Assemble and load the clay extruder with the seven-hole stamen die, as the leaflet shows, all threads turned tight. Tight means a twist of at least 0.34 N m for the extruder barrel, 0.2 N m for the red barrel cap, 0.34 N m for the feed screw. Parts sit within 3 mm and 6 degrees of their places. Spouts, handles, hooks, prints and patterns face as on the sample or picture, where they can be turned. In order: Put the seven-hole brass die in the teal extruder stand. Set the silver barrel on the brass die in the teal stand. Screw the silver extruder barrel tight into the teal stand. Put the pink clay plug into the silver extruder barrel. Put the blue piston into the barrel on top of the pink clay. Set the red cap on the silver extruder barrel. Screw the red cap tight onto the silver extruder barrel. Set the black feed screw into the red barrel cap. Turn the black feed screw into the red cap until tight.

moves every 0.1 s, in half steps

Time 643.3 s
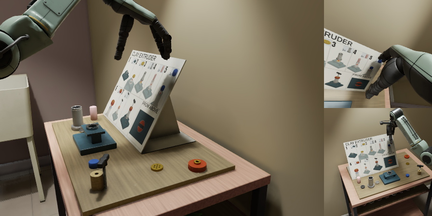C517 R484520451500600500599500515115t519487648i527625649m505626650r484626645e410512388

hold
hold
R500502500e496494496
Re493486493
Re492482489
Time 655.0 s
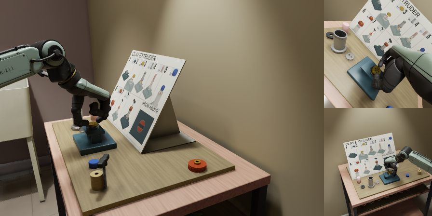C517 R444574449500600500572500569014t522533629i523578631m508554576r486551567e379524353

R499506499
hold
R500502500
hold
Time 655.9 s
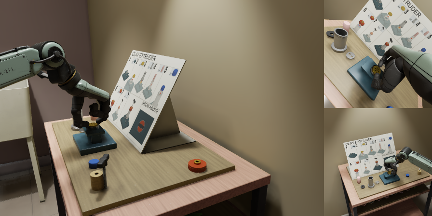C517 R444575449500600499572500570014t522533629i523578631m508554576r486551567e379525353

R500490500501502501500t500498500i500502500
R500478500t500498500i500503500m500500502r500499502
R501464499500500500500t500495500i499506500m500499507r500498506
R500458500t500492500i499508499m500500507r501497508
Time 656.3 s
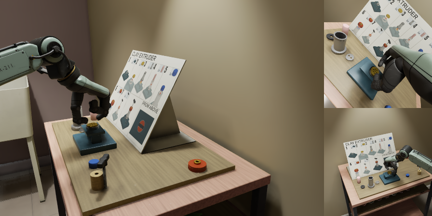C517 R444570449500600500572500569018t522530629i523581631m508553579r486550570e379524353

R500464500t500494500m500500507r501498508
R500478500m500500507r500499506
R500490500r500500504
hold
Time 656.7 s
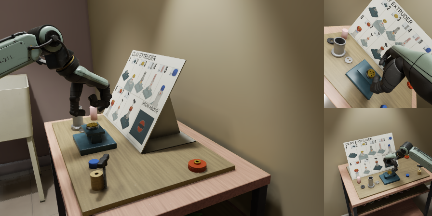C517 R444565449500600500572500569027t522524629i522588630m508553588r487548578e380524354

hold
Rm500500501
Rt501498504i500504506m500500505
Rt501489515i501516517m499502525
Rt501475519i503528519m498527549
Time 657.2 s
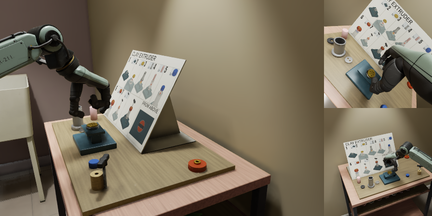C517 R444565449500600500572500569039t523518639i522599643m507552605r487548579e380524354

Rt499468513i505529511m500564553
Rt499474504i506516503m501562534
Rt497487500i506505501m502542512
Rt498495499i504504499m501520500
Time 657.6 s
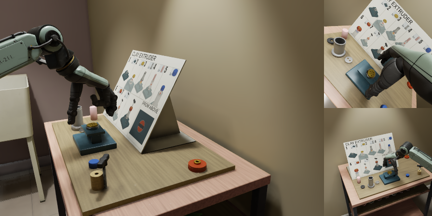C517 R444565449500600500572500569114t520487648i529622650m508618651r487548579e380524354

hold
R500498500t499502501i501500500m500499499
R497498506500498500500t500506502i501497500m500492500
R491498514500494500500t500508501i500494499m500488500
